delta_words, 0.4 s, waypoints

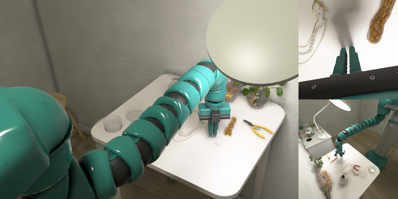R 193 792 969, 0 100 0, 100 0 0, 7. Camera 819, -3 54 84, 100 6 0

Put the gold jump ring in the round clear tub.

R right 1 up 104 tipaway 0 close 2
